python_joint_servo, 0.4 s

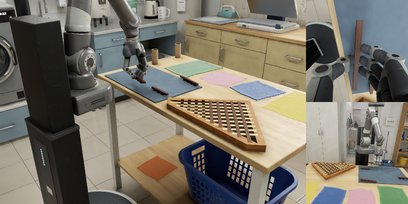R joints -14 8 -2 133 -13 41 21, 443 77 82, 7 -1 -100, 95 -30 8, 8, tips 0 -17 176, 30 15 178, 0 15 178, -30 14 178. Torso joints 753. Base. Camera -572 -1050 612, 65 64 -42, 70 -72 -2
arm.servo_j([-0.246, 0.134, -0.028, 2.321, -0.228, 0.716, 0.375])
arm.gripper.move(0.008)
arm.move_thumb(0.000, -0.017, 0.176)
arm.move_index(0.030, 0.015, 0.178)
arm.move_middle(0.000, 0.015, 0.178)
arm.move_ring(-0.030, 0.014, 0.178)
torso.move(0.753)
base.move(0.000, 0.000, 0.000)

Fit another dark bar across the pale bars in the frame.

arm.servo_j([-0.061, 0.114, -0.163, 2.346, -0.201, 0.708, 0.230])
arm.gripper.move(0.000)
arm.move_thumb(0.000, -0.002, 0.170)
arm.move_index(0.030, 0.007, 0.175)
arm.move_middle(0.000, 0.007, 0.175)
arm.move_ring(-0.030, 0.006, 0.175)
